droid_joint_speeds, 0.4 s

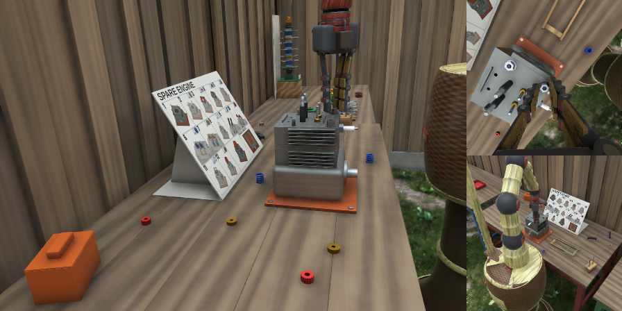R joints -27 5 37 104 0 34 -98, 446 216 205, 0 0 -100, -81 -59 0, 21. Torso joints 271. Base. Camera 405 1088 381, 31 -89 -33, -95 -31 -7

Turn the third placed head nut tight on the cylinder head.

[0.00, 0.01, -0.01, -0.01, 0.02, 0.02, -2.08, 0.84, 0.000, 0.000, 0.000, 0.000]
